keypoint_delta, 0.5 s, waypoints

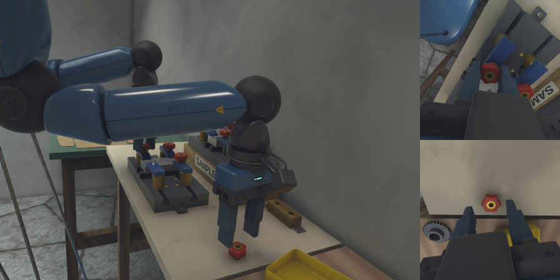R 72 283 452, -1 100 0, 79 0 61, 48. L -152 238 756, 0 100 0, 66 0 76, 29. Base. Camera 1046, 2 27 96, 100 -8 0

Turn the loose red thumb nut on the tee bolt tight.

R500500500499500499499499499 L500497499486500456513500543 B500500500
